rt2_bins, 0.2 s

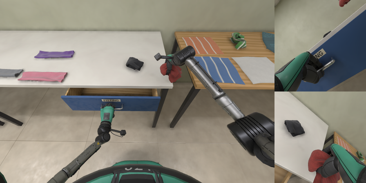R 620 -178 898, 8 0 -100, 100 -4 8, 13, tips 15 28 125, 22 56 126, 4 57 125, -12 50 122, -28 52 109. L 480 160 691, 71 0 -71, -71 1 -71, 0, tips 15 -39 123, 22 -50 125, 4 -49 123, -12 -52 121, -27 -55 109. Base. Head 0 49. Camera 105 0 1358, 61 0 -79, 0 -100 0

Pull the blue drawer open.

0 128 128 128 128 128 128 255 128 128 128 128 128 128 128 128 128 128 128 128 128 128 128 114 127 128 128 128 128 255 128 128 128 128 128 128 128 128 128 128 128 128 129 128 128 128 128 128 128 128
